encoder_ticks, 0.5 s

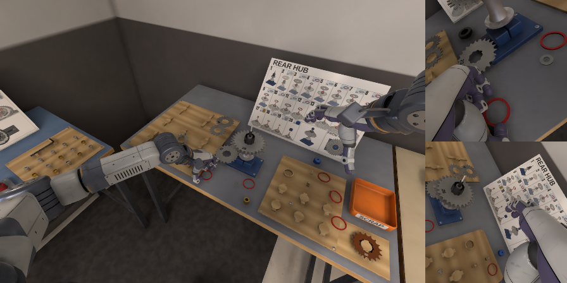R joints 95 58 -83 124 72 -72 47, 502 -169 257, 0 0 -100, 93 37 0, 96, tips 15 -36 107, 21 130 106, 4 130 108, -12 131 104, -30 124 84. L joints 40 45 -57 102 54 -53 24, 532 133 -6, -12 -18 -98, -89 46 3, 28, tips 16 -17 106, 16 -77 108, 6 -44 75, -10 -40 66, -21 -39 60. Torso joints 709. Base. Head 13 45. Camera 129 18 596, 68 16 -71, 23 -97 0
3129,2712,1109,3456,2871,1232,2583,96,15,-36,107,21,130,106,4,130,108,-12,131,104,-30,124,84,2499,2556,1394,3207,2660,1445,2326,28,16,-17,106,16,-77,108,6,-44,75,-10,-40,66,-21,-39,60,709,0,0,2048,2197,2564

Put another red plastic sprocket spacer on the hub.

3129,2711,1109,3455,2871,1232,2583,96,15,-36,107,21,130,107,5,130,109,-12,131,104,-30,125,83,2495,2554,1393,3202,2656,1451,2323,21,17,-23,106,16,-72,108,7,-44,74,-10,-40,66,-21,-39,60,709,0,0,2048,2197,2564
